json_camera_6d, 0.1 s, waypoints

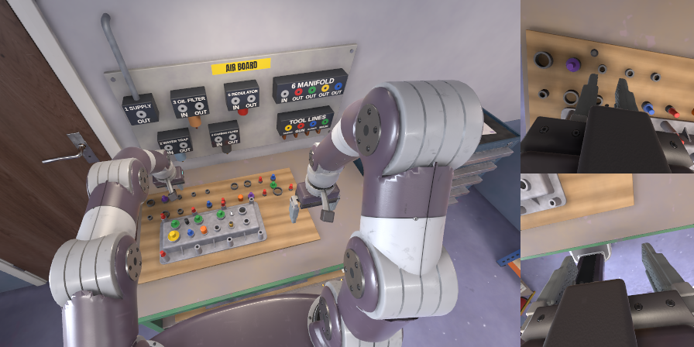R 141 111 691, 0 65 76, 97 -17 15, 94. L -321 50 938, -6 39 92, 97 -18 14, 28. Base. Camera 850, 0 -65 -76
{"right": {"position": [0.141, 0.111, 0.691], "rotation": [-0.227, -0.743, 0.630, 0.974, -0.173, 0.148], "gripper": 0.094}, "left": {"position": [-0.321, 0.050, 0.938], "rotation": [-0.218, -0.903, 0.370, 0.974, -0.177, 0.141], "gripper": 0.028}, "base": [0.000, 0.000, 0.000]}

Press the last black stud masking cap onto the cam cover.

{"right": {"position": [0.142, 0.111, 0.690], "rotation": [-0.227, -0.743, 0.630, 0.974, -0.173, 0.148], "gripper": 0.094}, "left": {"position": [-0.349, 0.041, 0.974], "rotation": [-0.222, -0.913, 0.343, 0.972, -0.181, 0.148], "gripper": 0.028}, "base": [0.000, -0.001, 0.000]}
